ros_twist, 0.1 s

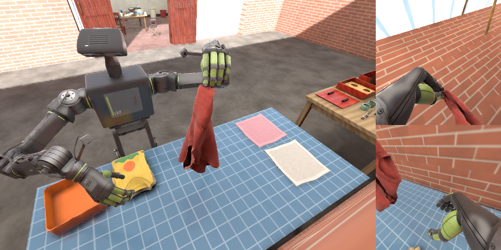R 511 -87 1049, -13 61 -78, 98 20 0, 60, tips 15 9 124, 21 84 126, 4 84 125, -13 85 121, -27 87 109. L 517 211 1374, 74 -44 -51, -44 26 -86, 0, tips 14 -38 126, 21 -52 126, 4 -53 126, -12 -47 122, -27 -49 109. Base. Camera 872 -21 1607, -66 32 -68, 43 90 0

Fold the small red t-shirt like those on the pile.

right_twist: {linear: {x: -0.013, y: 0.134, z: 0.014}, angular: {x: 0.56, y: 0.11, z: -0.18}}
right_gripper: {position: 0.060}
right_thumb: {thumb_x: 0.000, thumb_y: 0.000, thumb_z: 0.000}
right_index: {index_x: 0.000, index_y: 0.000, index_z: 0.000}
right_middle: {middle_x: 0.000, middle_y: 0.000, middle_z: 0.000}
right_ring: {ring_x: 0.000, ring_y: 0.000, ring_z: 0.000}
right_little: {little_x: 0.000, little_y: 0.000, little_z: 0.000}
left_twist: {linear: {x: 0.000, y: 0.000, z: 0.000}, angular: {x: 0.00, y: 0.00, z: 0.00}}
left_gripper: {position: 0.000}
left_thumb: {thumb_x: 0.000, thumb_y: 0.000, thumb_z: 0.000}
left_index: {index_x: 0.000, index_y: 0.000, index_z: 0.000}
left_middle: {middle_x: 0.000, middle_y: 0.000, middle_z: 0.000}
left_ring: {ring_x: 0.000, ring_y: 0.000, ring_z: 0.000}
left_little: {little_x: 0.000, little_y: 0.000, little_z: 0.000}
cmd_vel: {linear: {x: 0.000, y: 0.000}, angular: {z: 0.00}}
